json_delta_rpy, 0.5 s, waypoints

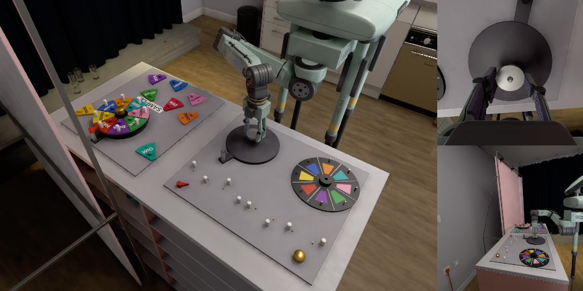R 513 -52 78, 0 0 -100, -10 -99 0, 53. Base. Camera 1235 345 855, -54 -43 -72, -61 79 -1

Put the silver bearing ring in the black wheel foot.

{"arm": {"position": {"x": -0.1, "y": 0.0, "z": -25.3}, "rotation": {"roll": 0.0, "pitch": -0.2, "yaw": 0.0}, "grip": 0.36}, "base": {"forward": -0.6, "left": -0.1, "turn_left": 0.0}}
